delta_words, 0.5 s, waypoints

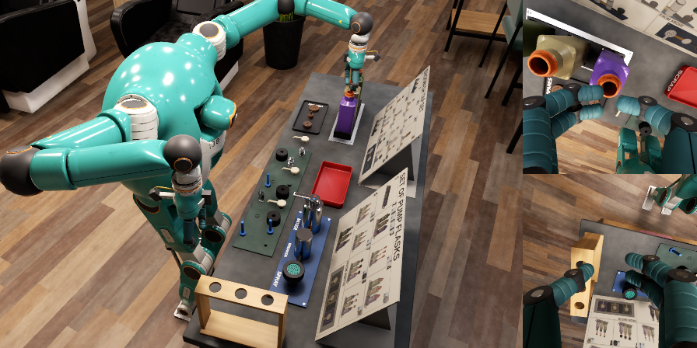R -147 774 629, 0 100 0, 5 0 100, 36, tips 0 -27 145, 12 26 147, -12 26 147. L 322 850 1358, 0 100 0, -1 0 -100, 13, tips 0 16 129, 12 -14 130, -12 -14 131. Base. Camera 1866, 0 69 73, 100 0 0

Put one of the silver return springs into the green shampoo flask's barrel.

R right 0 close 1t500500500i500500500m500500500 L up 3 tipaway 0 open 54t500533519i500464519m500464519 B500500500
